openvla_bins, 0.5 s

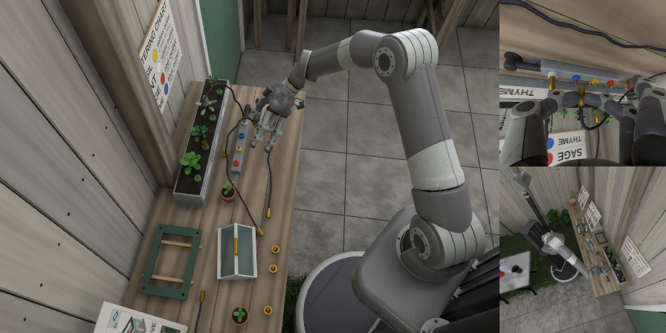R 22 -145 1299, -58 58 58, 20 78 -59, 6, tips 0 -18 158, 30 94 177, 0 11 161, -30 94 176. Base. Camera 1150, -3 -50 -87

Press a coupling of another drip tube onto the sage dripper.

130 131 116 124 120 152 0 128 128 128 128 128 128 128 128 128 128 128 128 128 128 128
